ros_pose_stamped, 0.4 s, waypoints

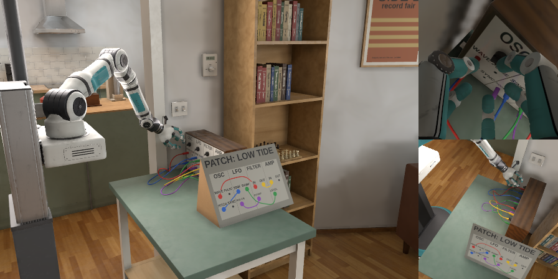R 692 423 195, 78 12 -61, -5 -97 -25, 46, tips 0 -32 147, 30 -10 147, 18 25 146, -18 25 147, -30 -10 147. Base. Camera -113 -1311 735, 48 83 -27, 86 -50 -1
pose: {position: {x: 0.6924, y: 0.4227, z: 0.1948}, orientation: {x: -0.895, y: 0.077, z: -0.428, w: 0.104}}
gripper: {position: 0.0463}
thumb: {thumb_x: 0.0000, thumb_y: -0.0317, thumb_z: 0.1469}
index: {index_x: 0.0297, index_y: -0.0099, index_z: 0.1467}
middle: {middle_x: 0.0182, middle_y: 0.0250, middle_z: 0.1464}
ring: {ring_x: -0.0182, ring_y: 0.0249, ring_z: 0.1469}
little: {little_x: -0.0297, little_y: -0.0097, little_z: 0.1467}
base: {forward: 0.0000, left: 0.0000, turn_left: 0.000}

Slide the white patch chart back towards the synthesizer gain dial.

pose: {position: {x: 0.6765, y: 0.3948, z: 0.2324}, orientation: {x: -0.910, y: -0.070, z: -0.402, w: 0.081}}
gripper: {position: 0.0813}
thumb: {thumb_x: 0.0000, thumb_y: -0.0508, thumb_z: 0.1469}
index: {index_x: 0.0474, index_y: -0.0160, index_z: 0.1468}
middle: {middle_x: 0.0292, middle_y: 0.0406, middle_z: 0.1465}
ring: {ring_x: -0.0293, ring_y: 0.0406, ring_z: 0.1468}
little: {little_x: -0.0479, little_y: -0.0160, little_z: 0.1466}
base: {forward: -0.0003, left: -0.0001, turn_left: 0.000}
